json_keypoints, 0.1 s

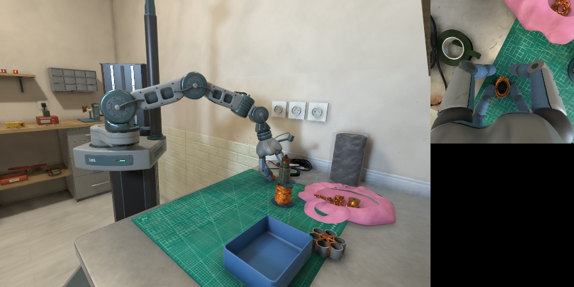R 88 706 30, 9 33 -94, 50 -83 -24, 48, tips 0 -31 157, 32 0 157, 0 35 157, -35 0 157. Camera 920 447 356, -97 0 -23, -1 100 2
{"arm": {"points": [77.0, 666.5, 142.3, 71.5, 734.1, 37.7, 105.2, 677.9, 21.4], "thumb": [0.0, -31.4, 157.5], "index": [32.2, 0.0, 157.1], "middle": [0.0, 35.1, 157.1], "ring": [-34.9, 0.0, 157.2]}}

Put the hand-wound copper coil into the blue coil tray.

{"arm": {"points": [77.0, 666.5, 142.0, 72.7, 732.1, 36.8, 104.0, 679.8, 21.6], "thumb": [0.0, -27.7, 156.5], "index": [27.8, 0.0, 156.3], "middle": [0.0, 31.4, 156.5], "ring": [-31.1, 0.0, 156.5]}}
